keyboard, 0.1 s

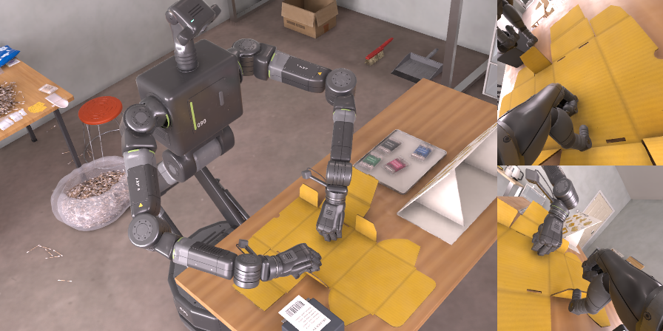R 30 1310 1029, 48 85 21, 78 -53 35, 9, tips 17 18 106, 20 42 63, 6 43 74, -10 40 66, -21 39 60. L 94 1388 1210, 14 96 22, 48 -27 84, 12, tips 16 -16 107, 21 -42 63, 7 -43 74, -10 -40 66, -21 -39 60. Base. Camera 1381, -8 66 74, 99 11 0

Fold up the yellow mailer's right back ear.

R> d7 f1 w6 k1 j1 L> d1 x1
